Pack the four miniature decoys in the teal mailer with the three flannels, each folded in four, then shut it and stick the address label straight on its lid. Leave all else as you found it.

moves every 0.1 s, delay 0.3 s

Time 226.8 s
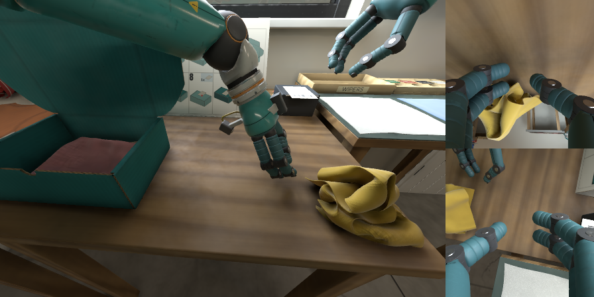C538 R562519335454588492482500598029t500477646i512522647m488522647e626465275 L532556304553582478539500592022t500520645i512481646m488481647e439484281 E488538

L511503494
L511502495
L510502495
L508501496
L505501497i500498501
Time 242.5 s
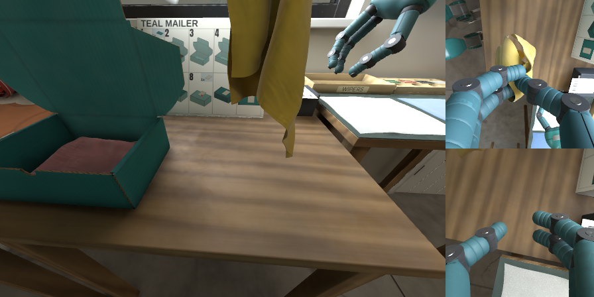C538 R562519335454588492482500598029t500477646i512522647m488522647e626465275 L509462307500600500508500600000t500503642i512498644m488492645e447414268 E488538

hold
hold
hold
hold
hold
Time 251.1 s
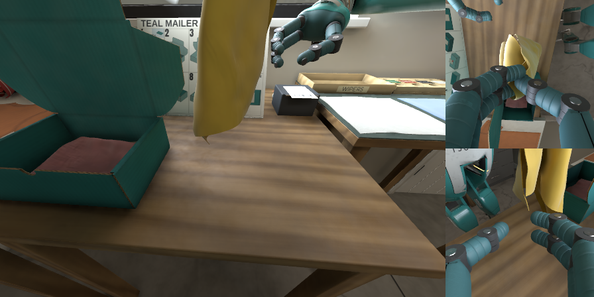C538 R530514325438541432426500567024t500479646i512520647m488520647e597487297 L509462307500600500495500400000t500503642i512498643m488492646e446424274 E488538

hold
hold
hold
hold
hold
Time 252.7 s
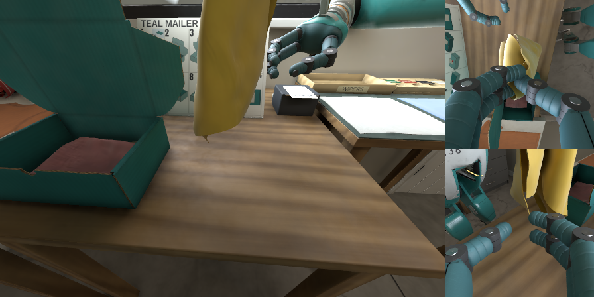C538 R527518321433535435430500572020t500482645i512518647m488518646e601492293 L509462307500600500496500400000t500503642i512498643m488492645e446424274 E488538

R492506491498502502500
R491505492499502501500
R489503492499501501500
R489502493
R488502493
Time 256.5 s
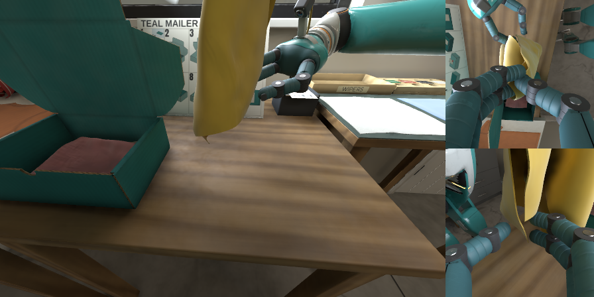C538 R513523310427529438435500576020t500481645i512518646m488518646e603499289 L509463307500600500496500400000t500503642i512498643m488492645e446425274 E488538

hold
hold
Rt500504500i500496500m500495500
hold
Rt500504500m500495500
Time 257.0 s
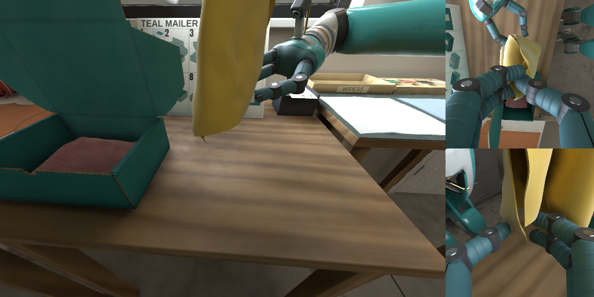C538 R512524309427529438435500576020t500481645i512518646m488518646e602499289 L509463307500600500496500400000t500503642i512498643m488492645e446425274 E488538

Rt500504500i500496500m500495500
Rt500504500i500496500m500495500
Rt500504500i500496500m500495500
Rt500504500i500496500m500495500
Rt500504500i500496500m500495500
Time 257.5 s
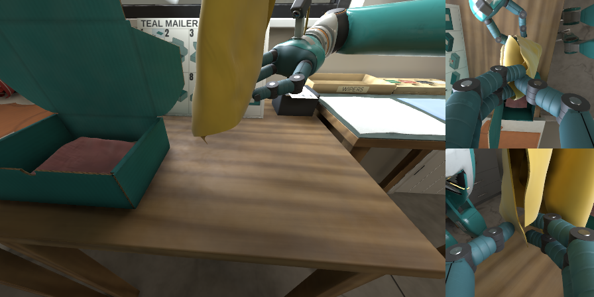C538 R512524309427529438435500576010t500486645i512514646m488512647e602499289 L509463307500600500496500400000t500503642i512498643m488492645e446425274 E488538

Rt500504500i500496500m500495500
Rt500504500i500496500m500495500
Rt500504500i500496500m500495500
Rt500505500i500495500m500495499
Rt500506500i500495500m500495499
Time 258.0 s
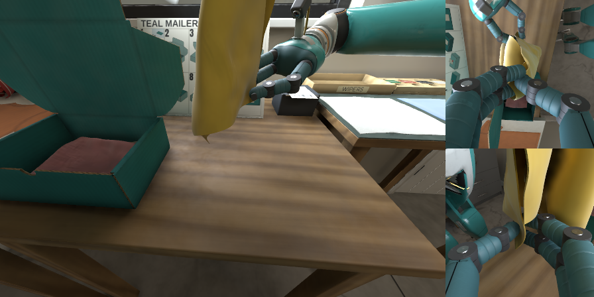C538 R512524309427529438435500576000t500492645i512508646m488506647e602499289 L509463307500600500496500400000t500503642i512498643m488492645e446425274 E488538

Rt500502499i500494499
Rt500507497i500494498m500493497
Rt500516492i500487494m500485493
Rt500524487i500482491m500480490
Rt500525485i500481490m500479489
hold
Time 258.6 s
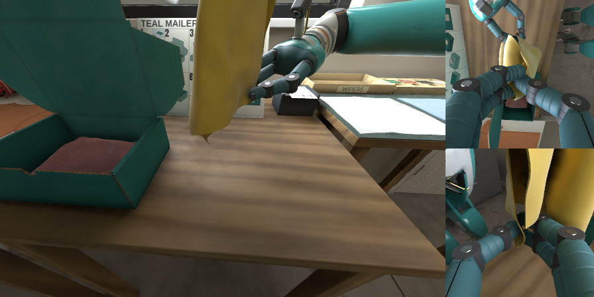C538 R512524309427529438435500576000t500494646i512505648m488503648e602499289 L509463307500600500496500400000t500503642i512498643m488492645e446425274 E488538

hold
hold
hold
hold
hold
hold
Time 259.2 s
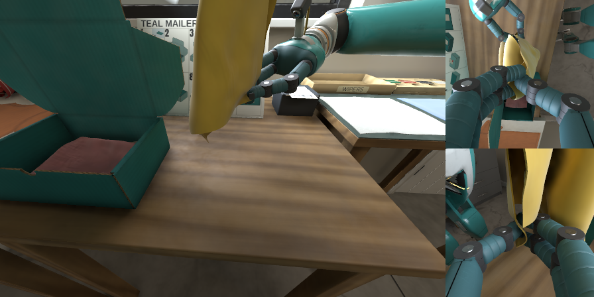C538 R512524309427529438435500576000t500495646i512505647m488502647e602499289 L509463307500600500496500400000t500503642i512498643m488492645e446425274 E488538

hold
R506497503502502498500 L500500501500497500500
R512495507503504496500 L499500501500493500500
R519492510505507493500 L499500501500489500500
R523491511505508492500 L498500502500486500500
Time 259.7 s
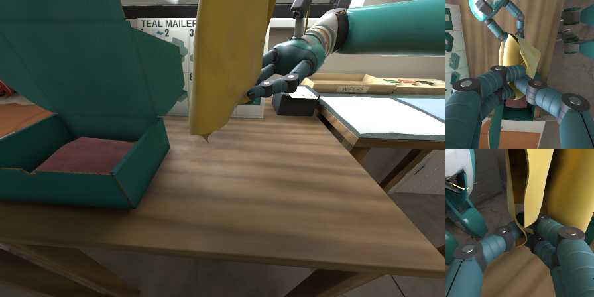C538 R512524309427529438435500576000t500495646i512505647m488502647e602499289 L509463307500600500496500400000t500503642i512498643m488492645e446425274 E488538

R525490512506508491500 L498500503500485500500
R524491511506508491500 L498500503500485500500
R523490509505508491500 L498501503501485500500
R522489507504509491500e519474489 L498502504501485500500
R521489505504509492500e518474488 L498503504500485500500
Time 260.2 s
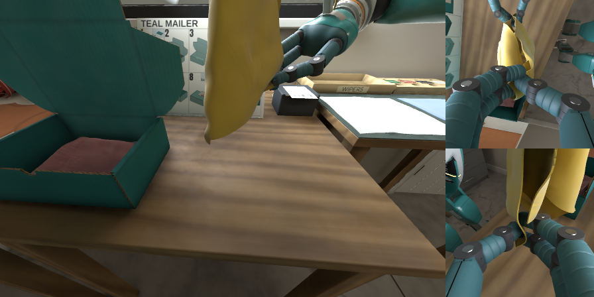C538 R523519315425545451446500584000t500495646i512505647m488502647e612491286 L509463308500600500519500402000t500503642i512498643m488493645e445424274 E488538

R520489504504508492500e516476488 L498503504500485500500
R520490504503508491500 L498504505500485500500
R520489504503508491500 L497504506500485500500
R520488503503508492500 L497504506500485500500
R519489503503508492500 L498505505500485500500
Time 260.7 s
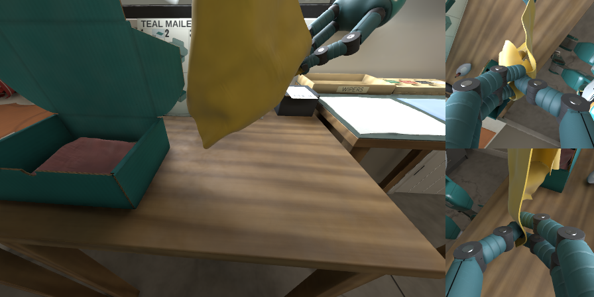C538 R535514319427560467460501592000t500495646i512505647m488501647e622478279 L508464310500600500545500411000t500503642i512498643m488493645e445424274 E488538

R519490503503509491500 L498506506501485500500e501498500
R518490503503508491500 L498508506501485500500e499498499
R517490502502508491500 L498510507500485500500
R516491502502508492500 L498513508500485500500
R515493501501507492500 L497516509500485500500
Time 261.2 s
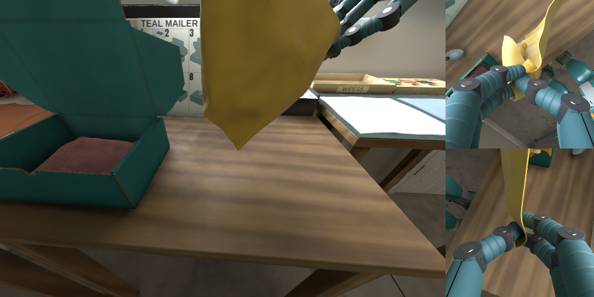C538 R545508321434573482475501597000t500496645i512505647m488501647e628466272 L506467314500600500569500427000t500503642i512498643m488493645e445424274 E488538

R514491501501507491500 L497516509500485500500m500515493
R513491501501507491500 L497517509500485500500
R513492501501507491500 L498518509501485500500
R513492501501507491500 L498520510501485500500t500486492
R511491501501507491500 L498522510500485500500
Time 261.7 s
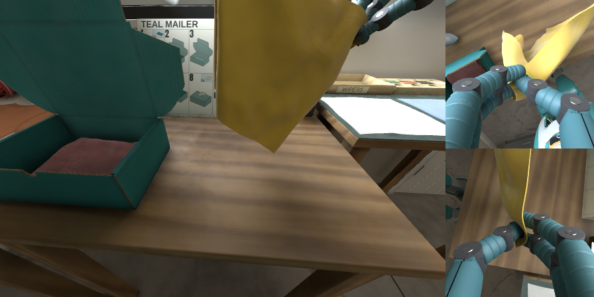C538 R554504322444583493488501599000t500496645i512505647m488501647e631457267 L505475318500600500586500449000t500503642i512498643m488493645e445427275 E488538

R510491501500506490500 L498524511500485500500
R507492501500506490500 L499525511500486500500
R505493501500505490500 L499524511500487500500
R505493500500504491500 L499522510501489500500
R504494500500503493500 L499517507501491500500
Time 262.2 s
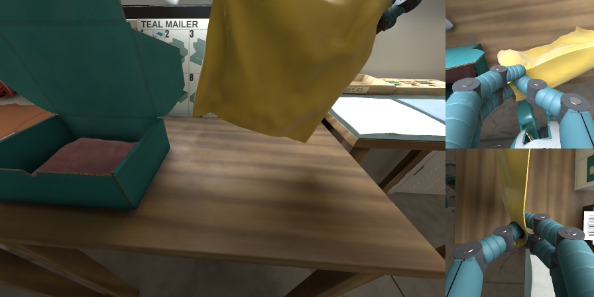C538 R560499323459591500501500600000t500496645i512505647m488501647e631452265 L504487324500600500597500475000t500503642i512498644m488493645e445432277 E488538

R503496500500503496500 L499511505500494500500
R501499500499502498500 L499505503500497500500
hold
hold
hold
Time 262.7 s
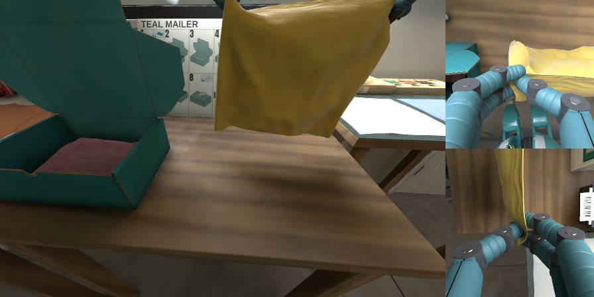C538 R563497323471596503508500600000t500496645i512505647m488501646e630451267 L504496328500600500600500492000t500503642i512498644m488493645e446437279 E488538

hold
hold
hold
hold
hold
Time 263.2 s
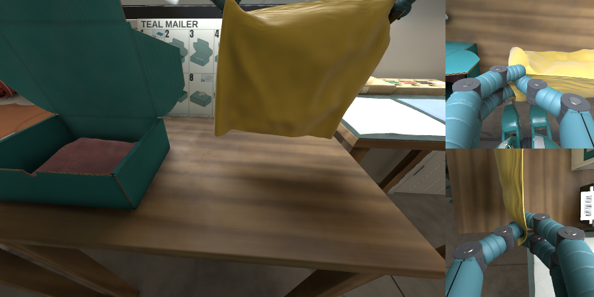C538 R563497323471596502508500600000t500496645i512505647m488501646e629452267 L504496328500600500600500492000t500503642i512498644m488493645e446438279 E488538

hold
hold
hold
hold
hold
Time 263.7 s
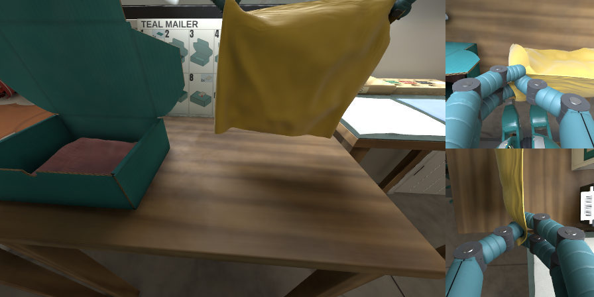C538 R562497323471596502508500600000t500496645i512505647m488501646e629452267 L504496328500600500600500492000t500503642i512498644m488493645e446438279 E488538

hold
hold
hold
hold
hold
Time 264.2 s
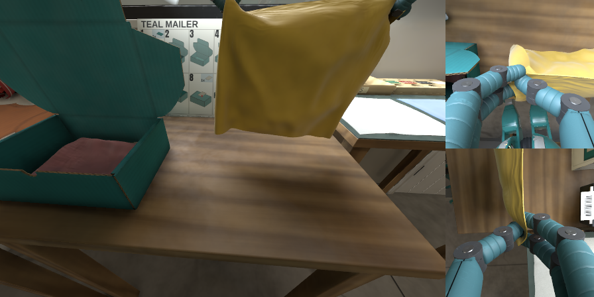C538 R563497323471596502508500600000t500496645i512505647m488501646e629452267 L504496328500600500600500492000t500503642i512498644m488493645e446438279 E488538

hold
hold
hold
hold
hold
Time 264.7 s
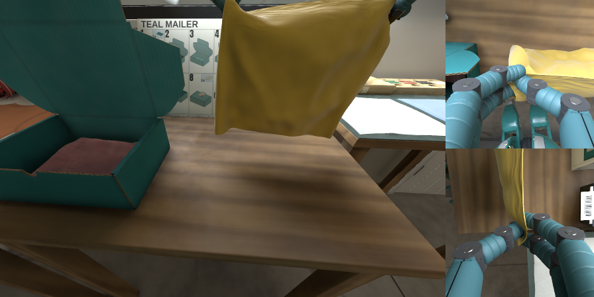C538 R563497323471596502508500600000t500496645i512505647m488501646e629452267 L504496328500600500600500492000t500503642i512498644m488493645e446438279 E488538

hold
hold
hold
hold
hold
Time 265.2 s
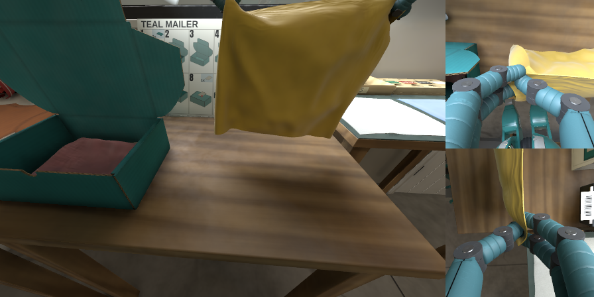C538 R563497323471596502508500600000t500496645i512505647m488501646e629452267 L504496328500600500600500492000t500503642i512498644m488493645e446438279 E488538

hold
R500500501 L499502501500497500500
R499502502 L499504502500493500500
R498503504 L498505503500490500500
R498504505 L497506504500488500500
R497504505 L497507505500487500500
R497504504 L497507505500486500500
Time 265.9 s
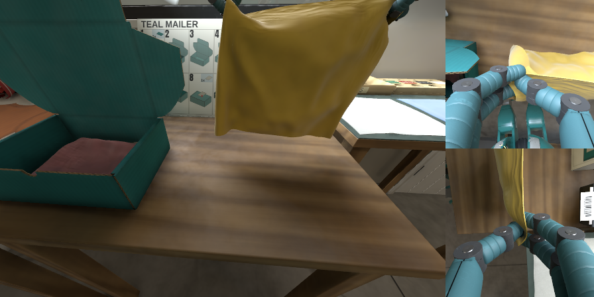C538 R562497324471596502508500600000t500496645i512505647m488501646e629452268 L503497328500600500600500499000t500503642i512498644m488493645e446438280 E488538

R498504504 L497507505500486500500
R498504505 L497507505500486500500
R497504505 L497507505500486500500
R497504505 L496506505500487500500
R498504505 L496507505501487500500
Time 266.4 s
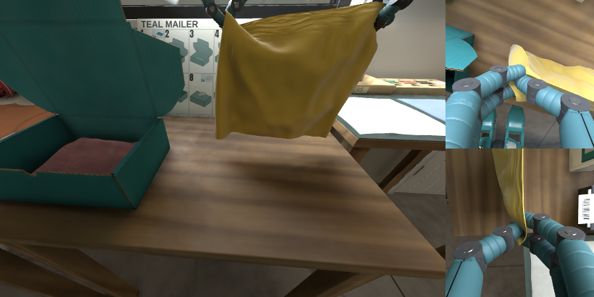C538 R561499326471596502508500600000t500496645i512505647m488501646e628454271 L502501331500600500597500523000t500503642i512498644m488493645e447440280 E488538

R498504505 L496507505501486500500
R498504504 L496507505500486500500
R498504504 L497507504500487501500
R498504505 L497506504500487501500e503500500
R498503504 L496505504500489500500e502499501
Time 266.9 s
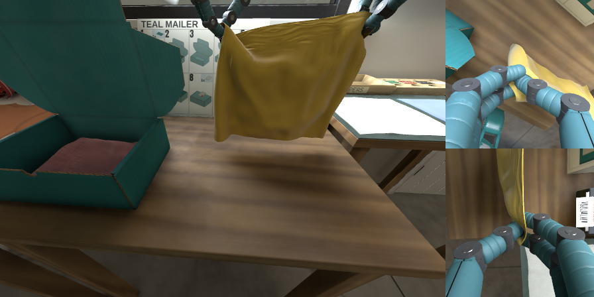C538 R559502329471596502508501600000t500496645i512505647m488501646e626457273 L500504334500600500588499547000t500503642i512498644m488493645e447442281 E488538

R499502503 L497504504500492500500
R500500502 L497502503500494500500
L498501501
hold
hold
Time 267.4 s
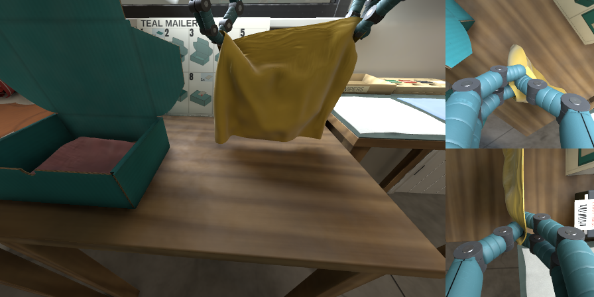C538 R558503331471596502508501600000t500496645i512505647m488501646e625458276 L499506336500600500577500563000t500503642i512498644m488494645e448442281 E488538

hold
hold
hold
hold
hold
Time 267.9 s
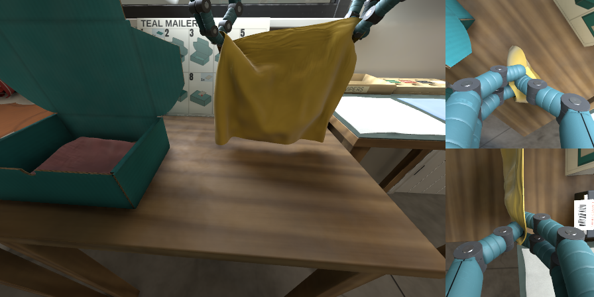C538 R558503331471596502508501600000t500496645i512505647m488501646e625459276 L499507336501600500576500565000t500503642i512498644m488494645e448442281 E488538

hold
hold
hold
hold
hold
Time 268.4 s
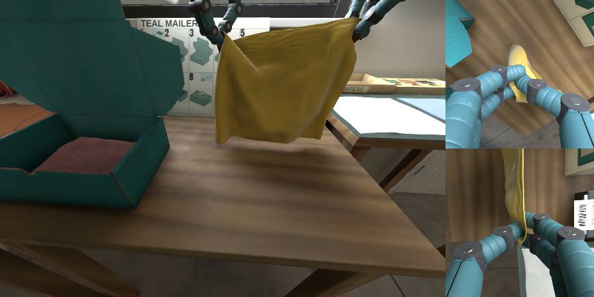C538 R558503331471596502508501600000t500496645i512505647m488501646e625459276 L499507336501600500576500565000t500503642i512498644m488494645e448442281 E488538

hold
hold
hold
hold
hold
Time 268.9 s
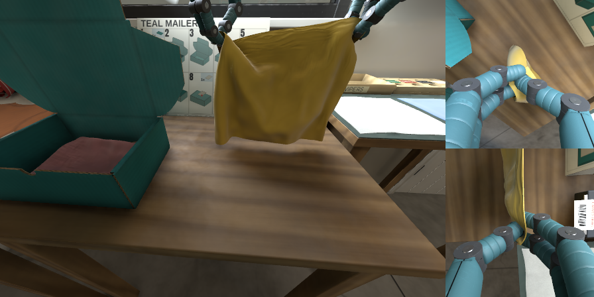C538 R558503331471596502508501600000t500496645i512505647m488501646e625459276 L499507336501600500576500565000t500503642i512498644m488494645e448442281 E488538

hold
R501503499 L499504499
R502507497500500499500 L500508497
R502511495500500498500 L501512495
R503513493500500498500 L503514494
R505514492500500498500 L505514492500501501500
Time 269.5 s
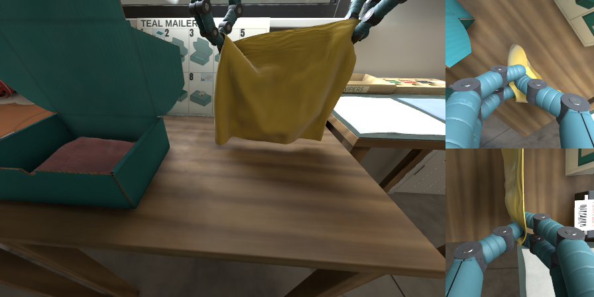C538 R558504331471596502508500600000t500496645i512505647m488501646e625459276 L499508335500600500576500565000t500503642i512498644m488494645e448442281 E488538

R508513491 L507513491500503501500
R510511490 L508511490500504500500
R510510489 L509510489500505500500
R510509488 L509509489500505500500
R511509488 L510510489500505500500
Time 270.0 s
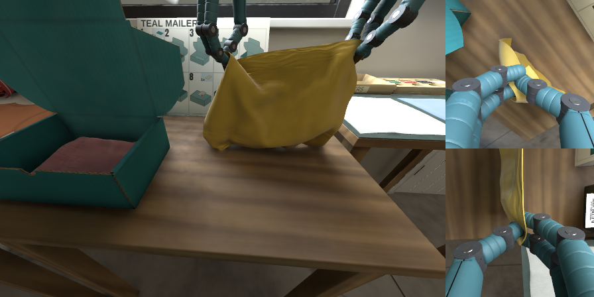C538 R560511327474597502508500600000t500496645i512505647m488501646e627459273 L502515331500600500578500563000t500503642i512498644m488494645e447444282 E488538

R510508488 L509510488500506500500
R508509487 L507510487500507500500
R506509486 L505509487500508500500
R505510486 L504510486500509500500
R503510486 L503510486500509500500
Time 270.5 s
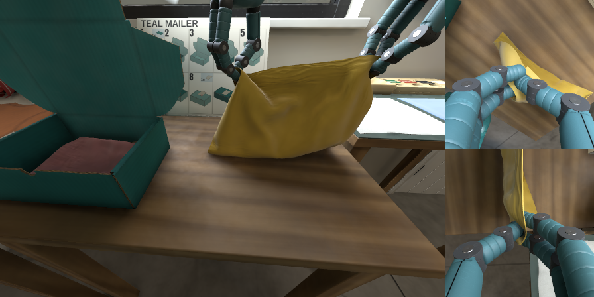C538 R565516321474597502508500600000t500496645i512505647m488501646e631455266 L507520325500600500583500555000t500503642i512498644m488494645e448446282 E488538

R502510485 L502510486500509500500
R502509486 L501509485500510500500
R502509486 L501509485500510500500
R501509485 L500509486500509500500
R501509485 L500510486499508500500
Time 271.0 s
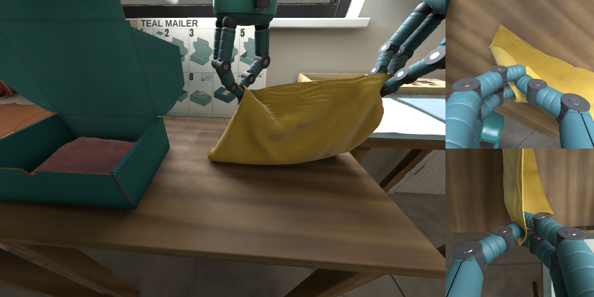C538 R567521313474597502508500600000t500496645i512505647m488501646e633451260 L509525318500600500591500541000t500503642i512498644m488493645e446446282 E488538

R500509485 L500510485499508500500
R500509485 L500509485500508500500
R499509486 L499509485500508500500
R499509486 L498509485500508500500m500515493
R499509485 L498509486500507500500
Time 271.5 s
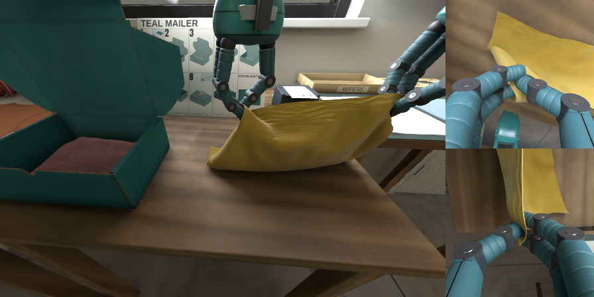C538 R567526305474597502508500600000t500496645i512505647m488501646e634446256 L509530310500600500597500526000t500503642i512498644m488493645e444447282 E488538

R499508485 L498509486500507500500
R498508485 L498509485500507500500
R498508486 L498509485500507500500
R498508486 L498508487499506500500
R499508488 L498507488499506500500e500499500
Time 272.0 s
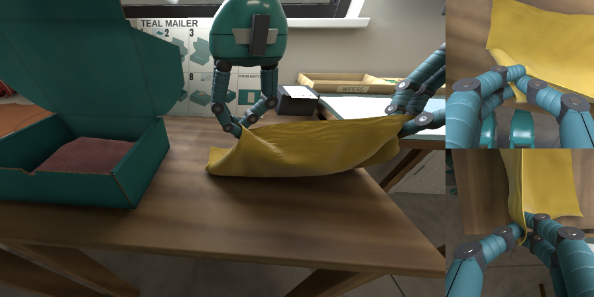C538 R567531297474597502508500600000t500496645i512505647m488501646e634443253 L508535302500600501599500512000t500503642i512498643m488493646e441448282 E488538

R499506491 L499505491500505500500
R499503494 L499504494
R500501497 L500502497500501500500
hold
hold
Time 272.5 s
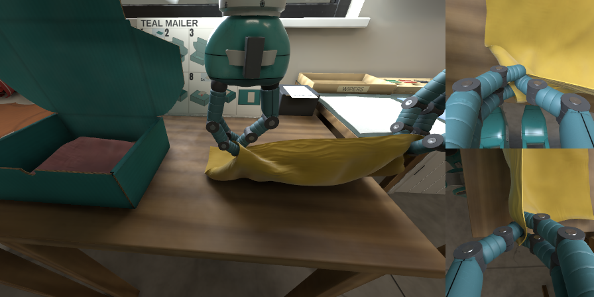C538 R566535291474597502508500600000t500496645i512505647m488501646e634442252 L507538296500600500600500501000t500503642i512498643m488493646e441448282 E488538

hold
R499501504499500499500 L499501502500500501500
R498503508497499499500 L498502505500499502500
R497504513496499499500 L497503508500499503500
R496505516495498499500 L496503509500498504500
R496505516495498498500 L496503510501498504500
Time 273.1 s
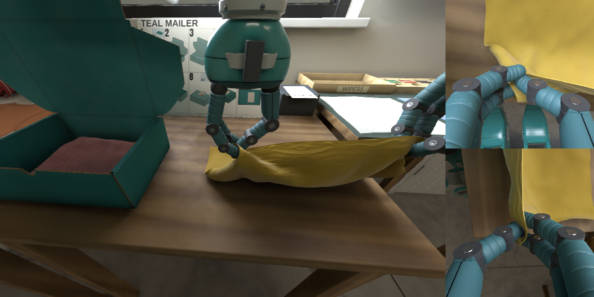C538 R566535291474597502507500600000t500496645i512505647m488501646e634443252 L507539296500600500600500501000t500503642i512498643m488493646e441448282 E488538

R496505516495498498500e496524520 L496503510501498504500
R496505517495498498500e495522519 L496504510500498505500
R496506517495498499500t500522487e493522519 L497505511500498505500
R496509515494498499500e492521519 L497507511501499505500
R496507516495498499500 L497504513502499505500
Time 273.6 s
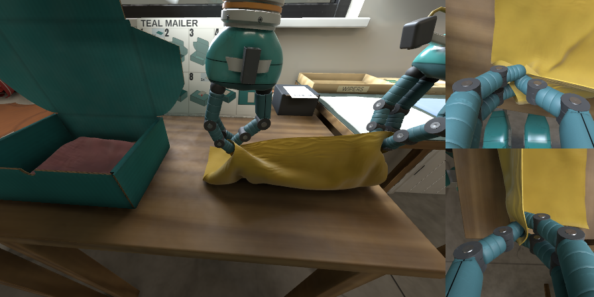C538 R564538299477597492505509599000t500496645i512505647m488501646e634456261 L505540300493600501600507504000t500503642i512498643m488493646e444449283 E488538

R496509515495498499500 L497507512501499505500
R497511514495498500500 L497510511500499505500
R497510515495498500500 L497509512501499506500
R497510514495499500500 L497509512501499506500
R497510514494499500500 L498509512501499506500
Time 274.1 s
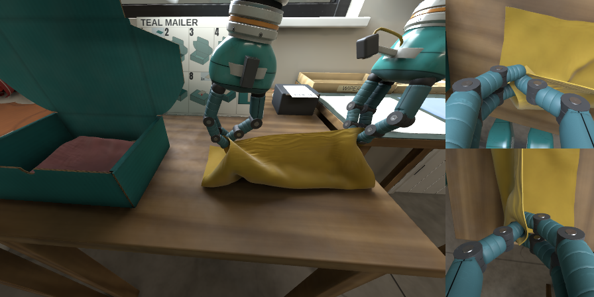C538 R562541307479596481501520598000t500496645i512505648m488501646e629467272 L503543307484599501598516507000t500503642i512498643m488493646e449452283 E488538

R497510514494498500500 L498509511501499506500
R498511514494498499500 L499509511501499506500
R500512514494498499500 L500510511501500507500
R501512513494498500500 L501511511501500507500
R503512512494498500500 L503510511501500507500
